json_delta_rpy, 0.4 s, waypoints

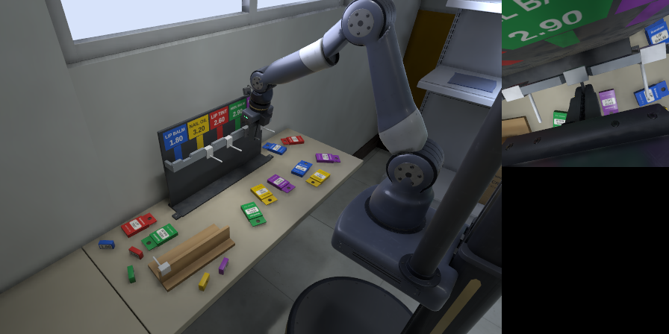R 567 50 182, 18 0 -98, 1 -100 0, 4. Base. Camera -53 747 737, 54 -60 -59, -73 -68 2

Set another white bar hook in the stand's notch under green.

{"arm": {"position": {"x": -0.1, "y": 0.1, "z": -5.3}, "grip": 0.00}, "base": {"forward": 0.1, "left": 0.0, "turn_left": 0.0}}
